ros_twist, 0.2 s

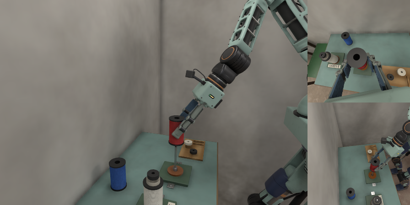R 500 207 184, 57 18 -80, 32 -95 1, 52. Camera 388 787 437, 31 -91 -27, -95 -32 0

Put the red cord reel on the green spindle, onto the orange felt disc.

twist: {linear: {x: 0.000, y: -0.003, z: -0.180}, angular: {x: 0.00, y: 0.00, z: 0.00}}
gripper: {position: 0.040}
